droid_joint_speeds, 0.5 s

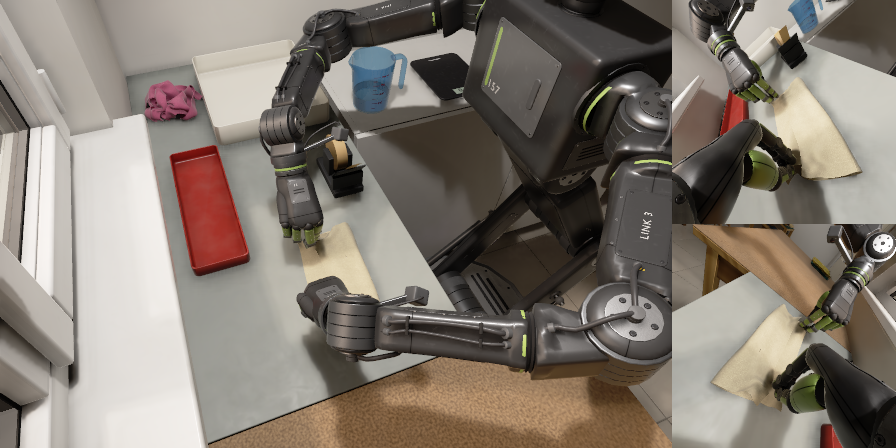R joints 73 25 -82 84 94 -57 -35, 487 10 36, 0 -1 -100, 5 100 -1, 0, tips 14 41 124, 24 48 125, 7 51 125, -10 40 62, -21 40 56. L joints 79 48 -91 80 120 -61 -69, 506 197 37, 0 -2 -100, -2 100 -1, 0, tips 15 -38 125, 24 -49 125, 6 -50 125, -10 -42 56, -22 -42 51. Torso joints 435. Base. Camera 638 548 743, -23 -60 -77, -94 35 1

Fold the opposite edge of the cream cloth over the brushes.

[0.00, -0.02, 0.01, -0.04, 0.01, 0.00, -0.03, 0.60, 0.000, -0.036, 0.000, -0.002, 0.032, -0.002, 0.000, 0.033, -0.001, 0.000, 0.000, 0.006, -0.001, 0.000, 0.006, 0.00, 0.00, 0.00, 0.00, 0.00, 0.00, 0.00, 0.99, 0.000, 0.000, 0.000, 0.000, 0.000, 0.000, 0.000, 0.000, 0.000, 0.000, 0.000, 0.000, 0.000, 0.000, 0.000, 0.000, 0.000, 0.000, 0.000]
